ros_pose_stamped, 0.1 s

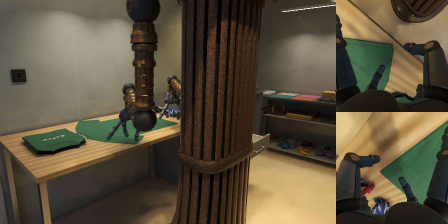R 592 -445 872, 0 1 -100, 99 12 0, 82, tips 0 -58 179, 146 0 157, 0 45 179, -146 0 157. L 479 37 854, 0 1 -100, -100 8 0, 82, tips 0 58 179, 146 0 157, 0 -44 179, -146 0 157. Base. Camera -663 853 1319, 69 -69 -22, -71 -71 0
right_pose: {position: {x: 0.5921, y: -0.4451, z: 0.8724}, orientation: {x: -0.664, y: -0.747, z: -0.001, w: 0.004}}
right_gripper: {position: 0.0825}
right_thumb: {thumb_x: 0.0000, thumb_y: -0.0575, thumb_z: 0.1793}
right_index: {index_x: 0.1462, index_y: 0.0000, index_z: 0.1573}
right_middle: {middle_x: 0.0000, middle_y: 0.0445, middle_z: 0.1794}
right_ring: {ring_x: -0.1463, ring_y: 0.0000, ring_z: 0.1573}
left_pose: {position: {x: 0.4788, y: 0.0372, z: 0.8541}, orientation: {x: -0.679, y: 0.734, z: 0.004, w: 0.003}}
left_gripper: {position: 0.0821}
left_thumb: {thumb_x: 0.0000, thumb_y: 0.0576, thumb_z: 0.1793}
left_index: {index_x: 0.1458, index_y: 0.0000, index_z: 0.1574}
left_middle: {middle_x: 0.0000, middle_y: -0.0442, middle_z: 0.1793}
left_ring: {ring_x: -0.1458, ring_y: 0.0000, ring_z: 0.1574}
base: {forward: 0.0000, left: 0.0000, turn_left: 0.000}

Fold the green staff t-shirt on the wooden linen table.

right_pose: {position: {x: 0.6051, y: -0.4793, z: 0.8690}, orientation: {x: -0.693, y: -0.721, z: 0.000, w: -0.002}}
right_gripper: {position: 0.0608}
right_thumb: {thumb_x: 0.0000, thumb_y: -0.0444, thumb_z: 0.1788}
right_index: {index_x: 0.1456, index_y: 0.0000, index_z: 0.1572}
right_middle: {middle_x: 0.0000, middle_y: 0.0352, middle_z: 0.1794}
right_ring: {ring_x: -0.1458, ring_y: 0.0000, ring_z: 0.1575}
left_pose: {position: {x: 0.4792, y: 0.0190, z: 0.8494}, orientation: {x: -0.705, y: 0.710, z: 0.001, w: 0.000}}
left_gripper: {position: 0.0606}
left_thumb: {thumb_x: 0.0000, thumb_y: 0.0444, thumb_z: 0.1793}
left_index: {index_x: 0.1461, index_y: 0.0000, index_z: 0.1572}
left_middle: {middle_x: 0.0000, middle_y: -0.0351, middle_z: 0.1792}
left_ring: {ring_x: -0.1461, ring_y: 0.0000, ring_z: 0.1572}
base: {forward: -0.0001, left: 0.0000, turn_left: 0.000}
